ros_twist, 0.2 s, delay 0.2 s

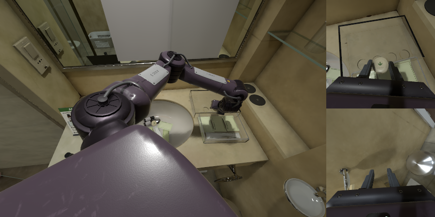R 297 -256 887, 77 -28 -58, -61 -4 -79, 36. L 627 271 903, 44 38 -82, 64 -77 -1, 46. Base. Head 57 52. Camera 95 63 1495, 33 51 -79, 84 -55 0

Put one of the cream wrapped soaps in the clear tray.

right_twist: {linear: {x: 0.000, y: 0.000, z: 0.000}, angular: {x: 0.00, y: 0.00, z: 0.00}}
right_gripper: {position: 0.036}
left_twist: {linear: {x: 0.095, y: -0.154, z: -0.079}, angular: {x: 0.06, y: -0.05, z: -0.18}}
left_gripper: {position: 0.039}
cmd_vel: {linear: {x: 0.000, y: 0.000}, angular: {z: 0.00}}
head: {pan: 0.00, tilt: 0.00}
